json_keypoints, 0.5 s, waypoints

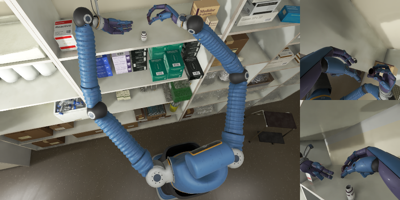R 736 134 1831, 12 93 -34, 92 3 39, 25, tips 14 23 145, 24 63 142, 6 64 143, -9 36 58. L 729 251 1819, -7 -99 -12, -50 -7 86, 46, tips 15 -11 144, 24 -72 143, 6 -72 142, -9 -32 70. Camera -21 311 2400, 44 -11 -89, -21 -98 2
{"right": {"points": [722.1, 21.9, 1871.3, 715.3, 133.4, 1822.0, 756.9, 134.5, 1839.6], "thumb": [14.5, 23.1, 144.9], "index": [23.8, 62.5, 142.2], "middle": [5.8, 64.0, 142.5], "ring": [-8.8, 35.9, 57.9]}, "left": {"points": [736.5, 369.8, 1833.2, 711.8, 248.6, 1847.8, 745.3, 253.1, 1790.7], "thumb": [14.6, -10.8, 144.5], "index": [23.7, -72.3, 142.6], "middle": [5.9, -72.0, 141.8], "ring": [-8.6, -31.7, 70.4]}}

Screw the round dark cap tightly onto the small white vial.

{"right": {"points": [735.5, 5.1, 1902.5, 729.9, 74.2, 1803.4, 759.3, 78.3, 1809.2], "thumb": [15.8, 41.3, 144.4], "index": [21.8, 53.4, 139.3], "middle": [5.6, 54.2, 138.5], "ring": [-8.8, 36.0, 57.9]}, "left": {"points": [666.5, 367.2, 1860.1, 669.4, 248.0, 1824.5, 719.6, 277.2, 1792.6], "thumb": [14.7, -10.7, 144.5], "middle": [5.9, -72.1, 141.8], "ring": [-8.6, -31.4, 70.1]}}
